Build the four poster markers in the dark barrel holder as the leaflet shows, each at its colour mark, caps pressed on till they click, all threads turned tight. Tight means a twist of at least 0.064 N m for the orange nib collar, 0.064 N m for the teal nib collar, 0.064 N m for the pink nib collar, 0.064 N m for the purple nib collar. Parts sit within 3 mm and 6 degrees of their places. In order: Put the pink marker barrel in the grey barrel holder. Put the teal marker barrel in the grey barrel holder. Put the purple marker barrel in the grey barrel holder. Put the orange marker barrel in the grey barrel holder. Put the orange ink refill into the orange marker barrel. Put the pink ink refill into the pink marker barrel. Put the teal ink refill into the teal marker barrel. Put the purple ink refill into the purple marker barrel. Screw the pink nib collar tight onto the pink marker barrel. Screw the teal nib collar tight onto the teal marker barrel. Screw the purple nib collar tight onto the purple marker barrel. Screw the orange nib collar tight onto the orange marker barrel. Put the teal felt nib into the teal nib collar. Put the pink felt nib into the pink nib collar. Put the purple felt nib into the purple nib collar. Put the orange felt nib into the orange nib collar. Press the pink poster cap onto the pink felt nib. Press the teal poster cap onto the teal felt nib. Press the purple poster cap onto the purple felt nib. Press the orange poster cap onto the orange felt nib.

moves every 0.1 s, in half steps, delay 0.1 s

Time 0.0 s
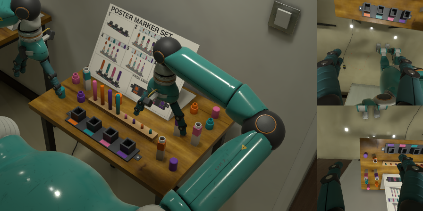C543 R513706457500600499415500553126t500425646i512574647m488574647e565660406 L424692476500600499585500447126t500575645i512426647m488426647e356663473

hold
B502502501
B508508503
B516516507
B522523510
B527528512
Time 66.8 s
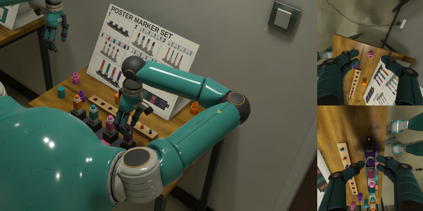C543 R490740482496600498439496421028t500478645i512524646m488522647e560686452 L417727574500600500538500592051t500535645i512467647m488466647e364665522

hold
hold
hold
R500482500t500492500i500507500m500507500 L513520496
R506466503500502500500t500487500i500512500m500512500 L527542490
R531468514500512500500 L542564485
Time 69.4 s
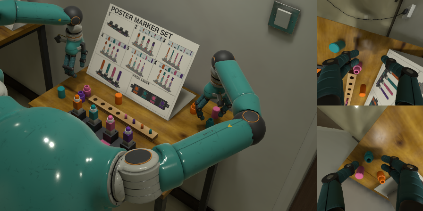C543 R562752513499600500401499487052t500465645i512534646m488534647e569692439 L434751567500600500547500588051t500535645i512467647m488466647e374673528

L515496476500580500500
L514498477499582501500
L517496474500584500500
L521498467500584500500e506494500
L525500463500580500500e510494501
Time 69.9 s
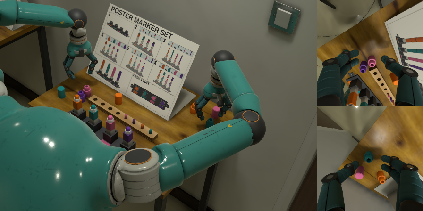C543 R562752513499600500401499487052t500465645i512534646m488534647e569692439 L439750560500600500595500530051t500535645i512467647m488466647e374673528

L526506464500556500500
L521514470500528500500
L513508481500510500500
hold
hold
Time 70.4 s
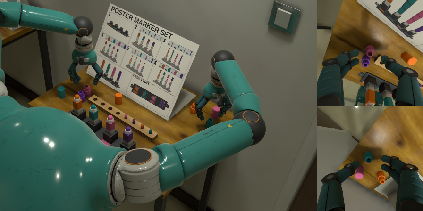C543 R562752513499600500401499487052t500465645i512534646m488534647e569692439 L445751552500600500599500486051t500535645i512467647m488466647e377673528

hold
L501522501t500495500i500505500m500505500
L501542501
L500548503t500495500i500505500m500505500
L499546501t500495500i500505500m500505500
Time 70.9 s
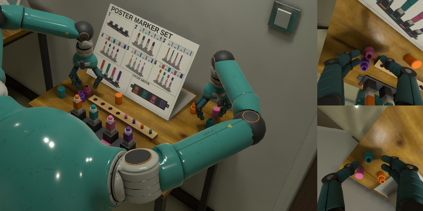C543 R562752513499600500401500487052t500465645i512534646m488534647e569692439 L445757552500600500599500487044t500531645i512470647m488470647e378675529

L500534500t500495500i500505500m500505500
L500520500t500495500i500505500m500505500
L500510500t500495500i500505500m500505500
Lt500495500i500505500m500505500
Lt500495500i500505500m500505500
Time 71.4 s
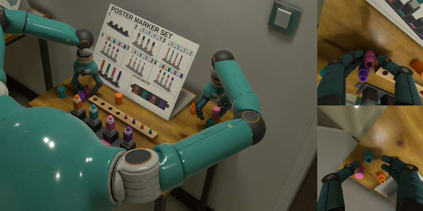C543 R562752513499600500401500487052t500465645i512534646m488534647e569692439 L445764552500600500599500487029t500524645i512477647m488477647e379678530

Lt500495500i500505500m500505500
Lt500495500i500505500m500505500
Lt500499500i500501500m500501500
Lt500494498i500504498m500504498
Lt500489496i500508497m500508497
L500494500t500487494i500510496m500510496
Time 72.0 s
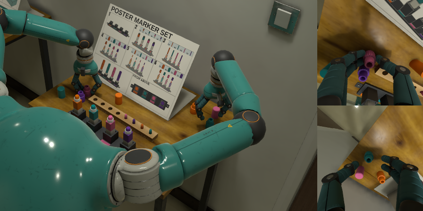C543 R562752513499600500401500487052t500465645i512534646m488534647e569692439 L445764552500600500599500487022t500520646i512481647m488481647e379678530

L501468499500498500500
L501436496500494500500t500487495i500511497m500511497
L505410486500484500500e494456489
L512396473500476500500i500510497m500510497
L525400452500466500500
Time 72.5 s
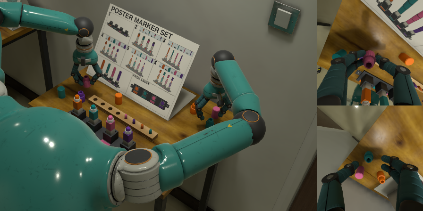C543 R562752513499600500401500487052t500465645i512534646m488534647e569692439 L446748550500600500600500496020t500519645i512482647m488481647e377672528

L537412430499454501500
L546436410499444501500
L550460398499436501500e541458492
L551480393500428500500
L553494392499422499500
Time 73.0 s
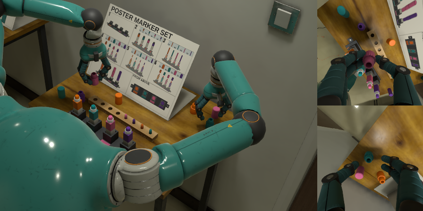C543 R562752513499600500401499487052t500465645i512534646m488534647e569692439 L457730527500600501590500544020t500519645i512482647m488481647e383661526

L548504396499416499500
L543508408499414499500e565470488
L536508420499414499500e558468484
L529506430499418499500e554472482
L522510446497446500500e544482487
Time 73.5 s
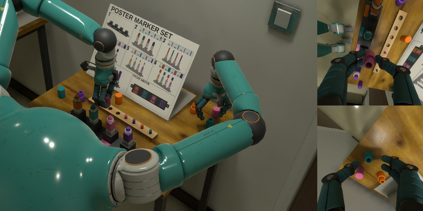C543 R562752513499600500401500487052t500465645i512534646m488534647e569692439 L469731501500600501531499595020t500519645i512482647m488481647e400652523

L518512459497474500500
L511510477
hold
L500500500
hold
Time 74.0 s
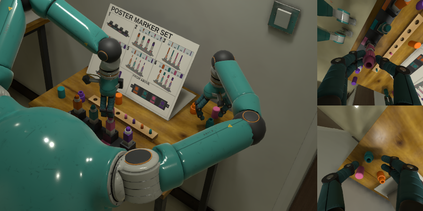C543 R562752513499600500401499487052t500465645i512534646m488534647e569692439 L473733494499600500513500599020t500519645i512482647m488481647e408649520

hold
L500502503
L500506503501500499500
L499510501
L499512501
L500512500
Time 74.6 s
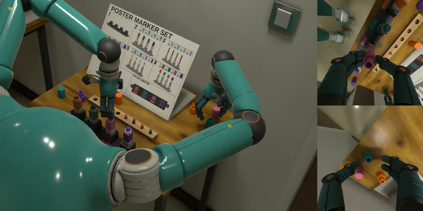C543 R562752513499600500401500487052t500465645i512534646m488534647e569692439 L472734494500600500513500599020t500519645i512482647m488481647e408650521

L500510500
L500510500
L500512500
L500512500
L500510500
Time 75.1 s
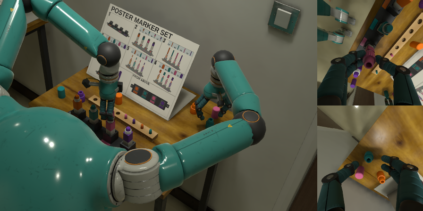C543 R562752513499600500401500487052t500465645i512534646m488534647e569692439 L472737494500600500513500599020t500519645i512482647m488481647e409651521

L500506500
L500498500
hold
hold
hold
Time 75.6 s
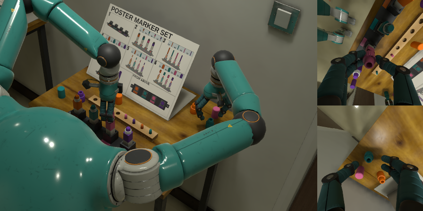C543 R562752513499600500401500487052t500465645i512534646m488534647e569692439 L472738494500600500513500599020t500519645i512482647m488481646e409652522

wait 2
L501500501500504500500
L501502501500518500500
L500502500500536500500
L500502500500556500500
L501504499500572500500
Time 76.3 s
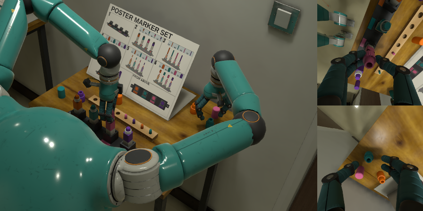C543 R562752513499600500401500487052t500465645i512534646m488534647e569692439 L473738494500600500527500596020t500519645i512482647m488481646e409653522

L503504500500582500500
L501504501501584501500
L500502500503586500500
L501502499500586500500
L501504499500586500500
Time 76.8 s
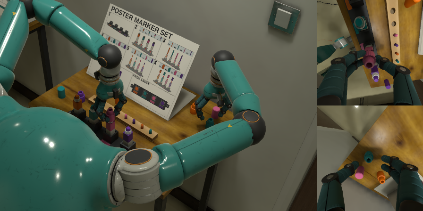C543 R562752513499600500401500487052t500465645i512534646m488534647e569692439 L473738494500600501586500551020t500519645i512482646m488481646e409658525

L501502499500586500500
L499502499501586501500
L500502500501586501500
L500502497500588500500
L500502497500588500500
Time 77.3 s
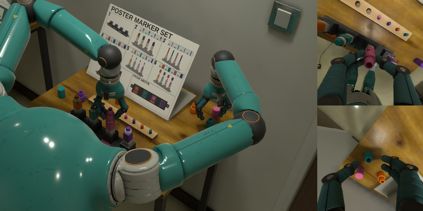C543 R562752513499600500401500487052t500465645i512534646m488534647e569692439 L473738494500600500596500471020t500519645i512482646m488481646e409664527

L499502499500586500500
L500502500500586500500
L499502499500588500500
L499502499501588501500
L499502499501586501500
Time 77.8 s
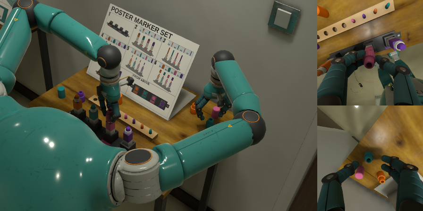C543 R562752513499600500401500487052t500465645i512534646m488534647e569692439 L473739494500600500543500410020t500519645i512482646m488481646e408669529

L500502500500586500500
L500502500500586500500t500488496i500511496
L497500500500588500500
L497502500501586501500
L499502501501586501500
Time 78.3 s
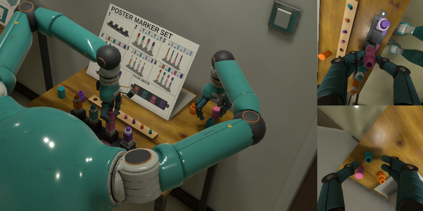C543 R562752513499600500401500487052t500465645i512534646m488534647e569692439 L473739493500600500462500408020t500519645i512482646m488482646e408673530

L500502500500586500500
L499502501500586500500
L499502501501586501500
L499502501501586501500
L499502501500586500500
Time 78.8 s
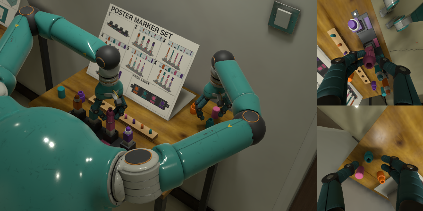C543 R562752513499600500401500487052t500465645i512534646m488534647e569692439 L472739494500600500406500465020t500519645i512482646m488482646e408678531

L500502500500576500500
L500502500501562501500
L500500500501536501500
hold
hold
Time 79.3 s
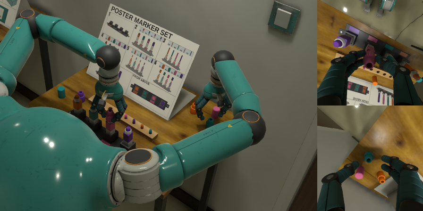C543 R562752513499600500401499487052t500465645i512534646m488534647e569692439 L472739494500600500403500526020t500519645i512482646m488482646e408680531

Lt500491497i500507498m500507498
L500502500500496500500t500497499i500502499m500502499
L500502500500494500500t500501500i500499500m500499500
L500502500500488500500t500502500i500498500m500498500
L500500500499462499500t500503500i500497500m500497500e499494499
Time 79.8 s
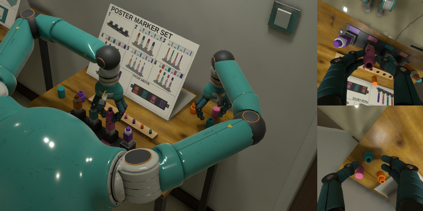C543 R562752513499600500401500487052t500465645i512534646m488534647e569692439 L472739494500600500403500523023t500520645i512481646m488480647e408680531

L500500500499434499500t500505500i500495500m500496500
L500500500500410500500t500505500i500495500m500496500
L501500499500396500500t500503500e503484497
L501500499499390499500
L501500499499390499500
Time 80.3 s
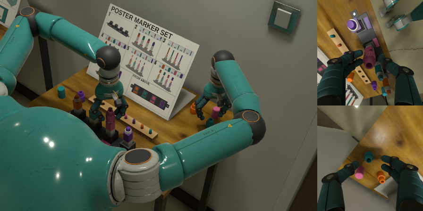C543 R562752513499600500401499487052t500465645i512534646m488534647e569692439 L472739494500600500414500449033t500526645i512475646m488475647e408678531

L500500500500390500500e501488499
L503500500500390500500
L503500500499390499500e501486496
L501500501499390499500
L501498501499390499500
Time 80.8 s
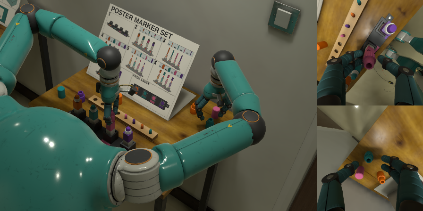C543 R562752513499600500401499487052t500465645i512534646m488534647e569692439 L473739493500600500501500400034t500526645i512475646m488475647e409675530

L501500501499390499500e497484497
L501500501500390500500
L501500501500390500500
L499502501499390499500e499486496
L499500501499392499500
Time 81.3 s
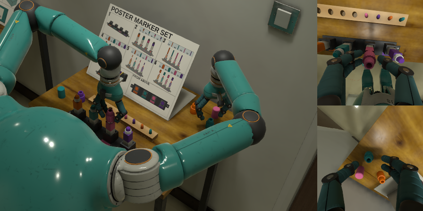C543 R562752513499600500401499487052t500465645i512534646m488534647e569692439 L473739494500600500588500452034t500526645i512475646m488475647e409671529

L499498501500390500500
L500498503500388500500e503484494
L501500501499390499500
L499500501499392499500
L497500500499392499500e497482494
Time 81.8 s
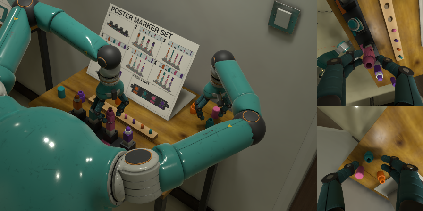C543 R562752513499600500401500487052t500465645i512534646m488534647e569692439 L473739494501600500585499553034t500526645i512475646m488475647e408667528

L497500500500390500500
L497500500499390501500
L500500500499392499500e501482493
L500500500499408499500
L499500499500432500500
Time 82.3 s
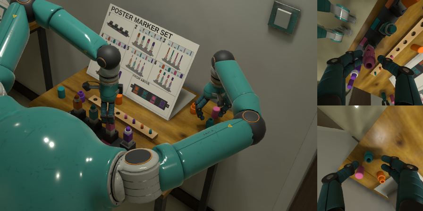C543 R562752513500600500401500487052t500465645i512534646m488534647e569692439 L473739494500600500499500600034t500526645i512475646m488475647e408663527

L497502500500462500500
L500500500500488500500
hold
hold
L500500500500502500500t500495500i500505500m500505500
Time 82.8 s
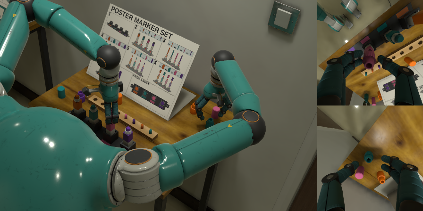C543 R562752513499600500401500487052t500465645i512534646m488534647e569692439 L472739494500600500475500597034t500526645i512475646m488475647e408661526

L500500500500506500500
L500500500500514500500t500495500i500505500m500505500
L500500500500526500500t500495500i500505500m500505500
L501500501500548500500t500495500i500505500m500505500
L501500501500570500500t500499500i500501500m500501500
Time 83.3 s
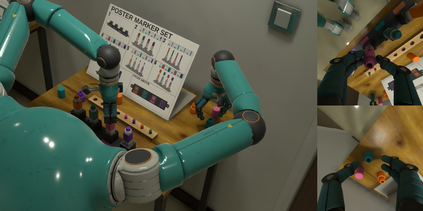C543 R562752513499600500401499487052t500465645i512534646m488534647e569692439 L472739494500600500491500600023t500521646i512480647m488480647e408662526

L501500501500586500500t500495498i500504498m500504498e500510503
L500502500501596501500t500490496i500507497m500508497
L501502499501600501500t500487494i500510496m500511496
L501500499500600500500t500487495i500509497e503512503
L503500500500600500500i500509497
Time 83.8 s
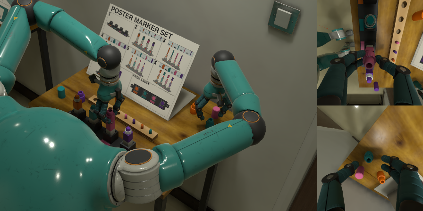C543 R562752513499600500401500487052t500465645i512534646m488534647e569692439 L473739494500600500570500571021t500519645i512482646m488481646e408666528

L501500499500600500500
L501500499503600500500
L501500499503600500500e500506503
L501500499500600500500
L499500499500600500500
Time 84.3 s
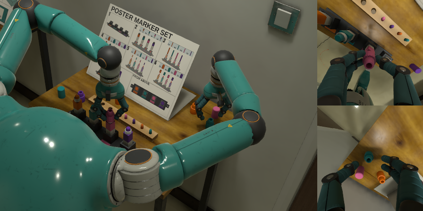C543 R562752513499600500401500487052t500465645i512534646m488534647e569692439 L473739494500600500599500483020t500519645i512482646m488481646e408669529

L499500499501600501500
L499500499501602501500e500510503
L501500499500600500500
L499500499500600500500
L499500499501600501500e501506501
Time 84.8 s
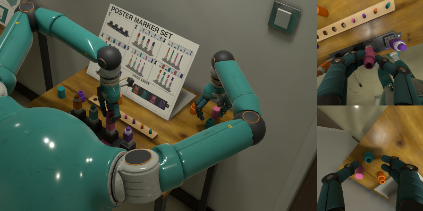C543 R562752513499600500401499487052t500465645i512534646m488534647e569692439 L473739494500600500542500409020t500519645i512482646m488481646e408673530

L499500499501600501500
L500500500500600500500
L497502500500600500500
L497500500500600500500e499508501
L499500501501602501500
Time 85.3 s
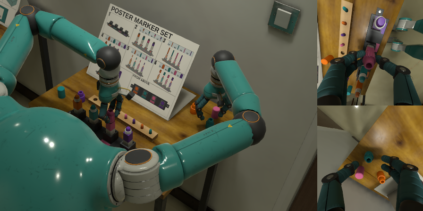C543 R562752513499600500401500487052t500465645i512534646m488534647e569692439 L473740493500600500450500413020t500519645i512482646m488481646e408677531

L499500501501600501500
L499502501500600500500e499510501
L500502500500600500500
L499500501501598501500
L499500501500586500500
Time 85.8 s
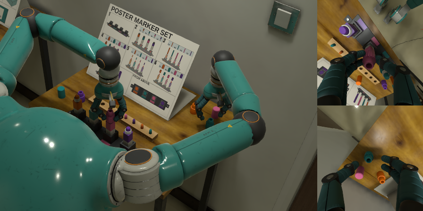C543 R562752513499600500401499487052t500465645i512534646m488534647e569692439 L472740494500600500400500491020t500519645i512482646m488481646e408679531

L500500500500568500500e500502500
L500500500500538500500
L500500500500512500500
hold
hold
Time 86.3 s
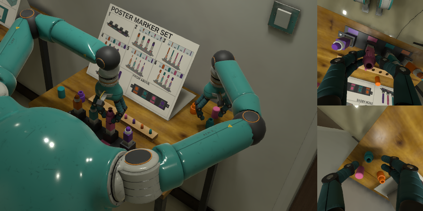C543 R562752513499600500401500487052t500465645i512534646m488534647e569692439 L472740494500600500405500532020t500519645i512482646m488481646e408680531

L500500500500498500500t500494498i500505499m500506498
L500500500500496500500t500501500i500501500m500501500
L500500500500494500500t500501500i500499500m500498500
L500498500500488500500t500502500i500497500m500497500
L500500500500462500500t500503500i500496500m500496500
L500500500500434500500t500503500i500496500m500496500
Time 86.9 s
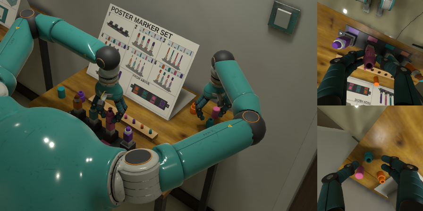C543 R562752513499600500401500487052t500465645i512534646m488534647e569692439 L472740494500600500404500527025t500521645i512480646m488479647e408680531

L501500499500410500500t500503500
L501500499500394500500t500502500i500498500e503484497
L501500499499390499500t500502500
L501500499499386499500i500499500
L501500499500386500500e503488500
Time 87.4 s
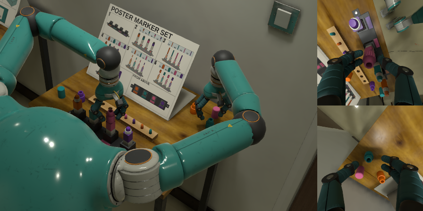C543 R562752513499600500401500487052t500465645i512534646m488534647e569692439 L473740494500600500417500445032t500525645i512476646m488475647e408678531

L503498500500390500500
L501500499499388499500e500488497
L500500500499388499500
L501500501499388499500e501486496
L501500501499386499500
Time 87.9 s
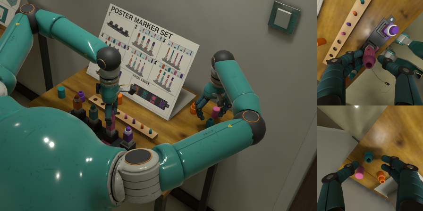C543 R562752513499600500401500487052t500465645i512534646m488534647e569692439 L473740493500600500509500400034t500526645i512475647m488475647e408675530

L501500501500388500500
L500500503500388500500e501484496
L500500503499388499500
L500500503499386499500
L499500501500386500500e499482496
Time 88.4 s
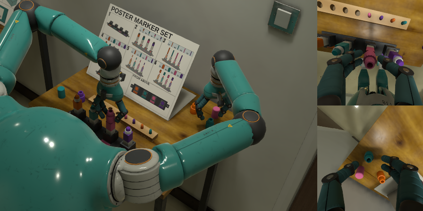C543 R562752513499600500401500487052t500465645i512534646m488534647e569692439 L473740494501600500592500461034t500526645i512475647m488475647e408671529

L499500501500388500500
L500500500499388499500
L499500501499388499500e499486496
L499500501500390500500
L500500500500386500500e504480493
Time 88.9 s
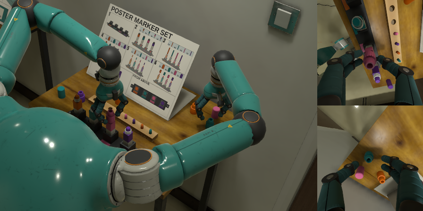C543 R562752513499600500401500487052t500465645i512534646m488534647e569692439 L473740494500600500578499562034t500526645i512475647m488475647e408667528

L499500499499386499500
L497498500499392499500
L497500500499408499500e500486494
L500500500500430500500
L500500500500462500500
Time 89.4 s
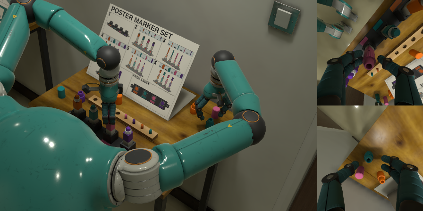C543 R562752513499600500401500487052t500465645i512534646m488534647e569692439 L472740494501600500488500599034t500526645i512475647m488475647e408663527

hold
hold
Lt500496500i500504500m500505500
L500500500500506500500i500505500
L500500500500516500500t500496500i500505500m500505500
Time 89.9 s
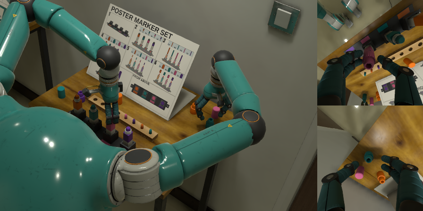C543 R562752513499600500401499487052t500465645i512534646m488534647e569692439 L472740494500600501472500596032t500525645i512476647m488476647e408662526

L500500500500526500500t500496500i500505500m500505500
L500500500500546500500t500496500i500505500m500505500
L501500501500568500500t500501500i500502500m500501500
L501500501501588501500t500496499i500503499m500504499e504508501
L501502501501598501500t500490496i500506497m500507497
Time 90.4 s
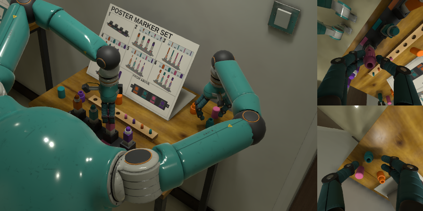C543 R562752513499600500401500487052t500465645i512534646m488534647e569692439 L473740494501600500508500600024t500522646i512481647m488481647e408664527

L503502500501600501500t500486495i500509497m500510496
L501500499500602500500
L501500499500602500500m500510497e500510503
L501500499501600501500i500509497
L501500499501602501500
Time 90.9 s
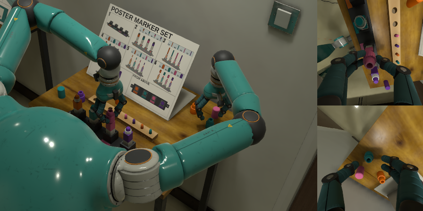C543 R562752513499600500401500487052t500465645i512534646m488534647e569692439 L473740494500600500586500551021t500520645i512482646m488482646e408668528

L501500499500602500500
L501500499500602500500e500510503
L500500497500600500500
L500500497500602500500
L499500499501602501500
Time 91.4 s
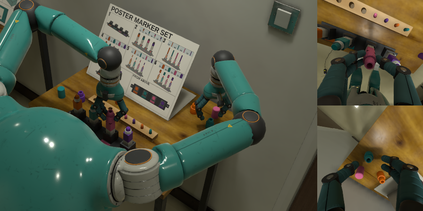C543 R562752513499600500401499487052t500465645i512534646m488534647e569692439 L473740494500600500591500458021t500520645i512482646m488482647e408671529

L499500499503600500500e501508501
L499500499500602500500
L500500500500600500500
L500500500500602500500e499506501
L497500500501602501500
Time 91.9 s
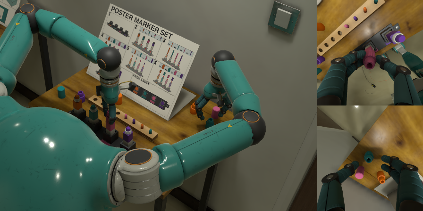C543 R562752513499600500401500487052t500465645i512534646m488534647e569692439 L473740494500600500517500401021t500520645i512482646m488482647e408675530

L497500500501600501500
L499502499500602500500
L500502500500602500500e497508503
L499500501501600501500
L499498501501600501500
